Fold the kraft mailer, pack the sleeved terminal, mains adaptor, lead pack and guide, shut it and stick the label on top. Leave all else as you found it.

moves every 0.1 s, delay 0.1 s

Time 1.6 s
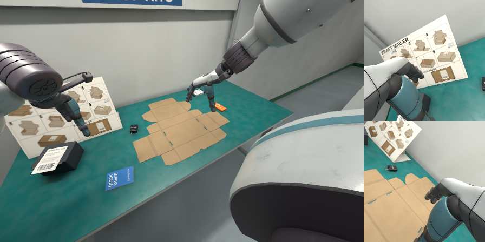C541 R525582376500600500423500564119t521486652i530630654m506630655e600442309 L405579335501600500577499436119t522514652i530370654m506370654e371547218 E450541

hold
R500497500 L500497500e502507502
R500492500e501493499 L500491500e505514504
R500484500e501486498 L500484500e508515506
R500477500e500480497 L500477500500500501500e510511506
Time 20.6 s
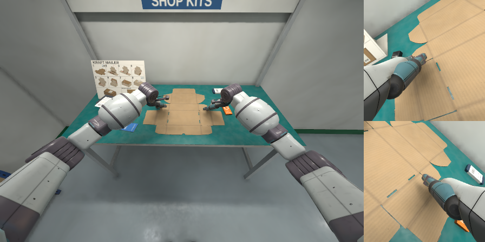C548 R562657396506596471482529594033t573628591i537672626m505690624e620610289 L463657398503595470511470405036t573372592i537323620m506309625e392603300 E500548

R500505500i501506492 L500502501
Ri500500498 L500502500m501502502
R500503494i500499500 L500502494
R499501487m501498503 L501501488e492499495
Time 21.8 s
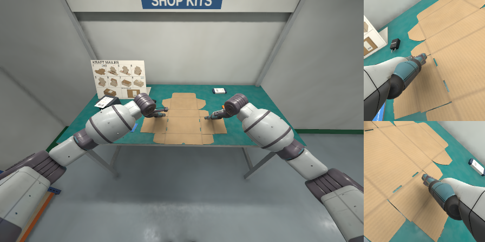C548 R562656371506596472483528594034t573628591i537673625m506691624e631613272 L463657373503596472511471405035t573372592i537323620m507310625e379606286 E500548

R500502457i500500499 L500502458e484501480
R500502457m502493508 L500501458
R500503458i500499500 L500501459
R500503460i501505493 L500502462
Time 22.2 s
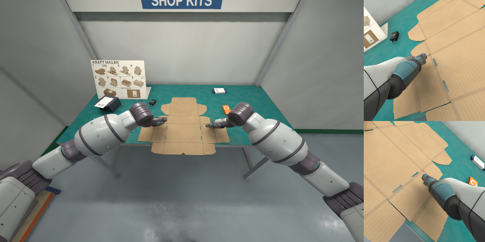C548 R562656354506596472483528594033t573628591i537672626m506690625e639613261 L463657356503596472511471405035t573372592i537323620m506310626e372606278 E500548

R500503466i501507491 L501502468m500504504
R499503474i501507491 L501502476
R500502484i500505494m502493507 L500502486
Ri500499500 L500501494
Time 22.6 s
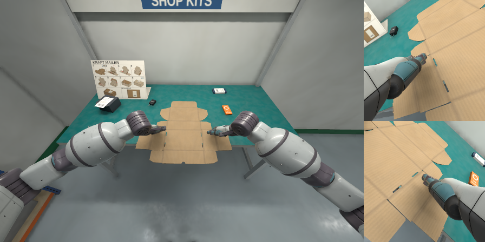C548 R562656342506596473483528594035t573628591i537675623m506690625e644612252 L463657344503596472511471405036t573372592i537323620m506310625e367607271 E500548

Ri500499500m502493507 Lm500505505
R499503499 Lm500505506
R499502498i501505493m501494507 L500500500
R501491499i501506492m501493507 L499489501
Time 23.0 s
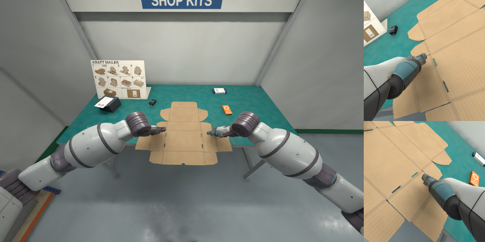C548 R562656341506596472483528594032t573628591i537672626m506689626e645611251 L463657343503596471511471405036t573372592i537323620m506310625e367607270 E500548

R504480502497498501500m501494507 L498478502m501506506e496490507
R509484516500494504500i500504495 L504482494501505499500m501502502
R514499529504488507500i500499500m499504496 L513497482504511498500m500497497
R518510536506485509500m499506494 L519508474506514498500m500496495
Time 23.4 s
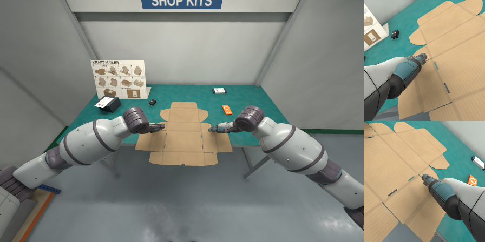C548 R564651345504596473476527593031t573628591i537674623m507683632e646609253 L464651341503596472506472404033t573372592i537323620m507315630e366604271 E500548

R519511538508485510500i500499500m499505494 L520507474507515497500m500497496
R518511538508485511500i501506493 L520507474508515497500
R518512538508484510500m500501499 L519508474507514497500
R518512539509484510500 L519509474507514498500
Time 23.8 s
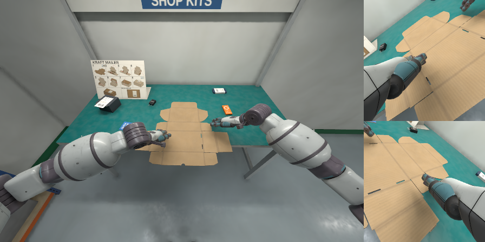C548 R571655361496598482452513587032t573628591i537672626m506689626e648607253 L472654331501598482485483403035t573372592i537323620m506311626e363606265 E500548

R518512539509485510500i500504495 L519509474507514498500e494501487
R518512538509485510500i500499500 L519508474507514497500e494501487
R518511538508485510500 L518508474507514497500e494502486
R518513538508485510500 L518509474507515497500
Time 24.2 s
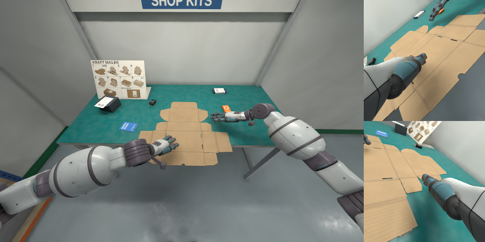C548 R578660377484598492432495573033t573628591i537672626m506690626e644609257 L480658320501600493464494407035t573372592i537323620m506311625e361607260 E500548

R518511540508485509500i500506493 L519508475507515497500
R518512539508485509500 L519508475507514497500
R518512538508485508500 L518508475507514497500
R517511535508486507500 L515508478506512498500
